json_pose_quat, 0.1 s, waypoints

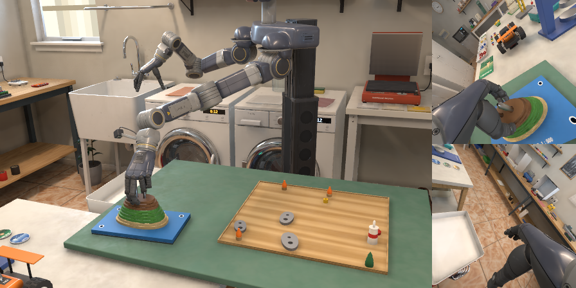R 541 -174 278, 0 0 -100, 100 0 0, 96, tips 15 -12 123, 21 106 124, 4 106 125, -13 107 122, -28 104 102. L 642 584 103, -2 1 -100, -45 -89 0, 46, tips 15 -9 124, 24 -69 126, 6 -71 125, -10 -42 56, -22 -41 51. Base. Camera 640 1748 657, -19 -93 -33, -98 21 -3
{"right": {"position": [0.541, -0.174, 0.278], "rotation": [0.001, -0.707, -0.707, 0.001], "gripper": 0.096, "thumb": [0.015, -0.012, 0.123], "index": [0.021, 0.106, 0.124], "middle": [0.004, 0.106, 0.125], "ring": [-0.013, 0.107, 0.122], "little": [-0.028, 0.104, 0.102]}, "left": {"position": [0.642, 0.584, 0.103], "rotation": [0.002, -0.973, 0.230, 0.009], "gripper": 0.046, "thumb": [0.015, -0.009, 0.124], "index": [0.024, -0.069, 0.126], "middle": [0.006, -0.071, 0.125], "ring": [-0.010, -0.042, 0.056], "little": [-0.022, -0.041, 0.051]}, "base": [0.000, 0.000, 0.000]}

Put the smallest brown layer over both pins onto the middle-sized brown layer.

{"right": {"position": [0.541, -0.175, 0.278]}, "left": {"position": [0.642, 0.584, 0.102], "rotation": [0.003, -0.971, 0.237, 0.010], "gripper": 0.044, "index": [0.024, -0.070, 0.127], "little": [-0.021, -0.040, 0.052]}}
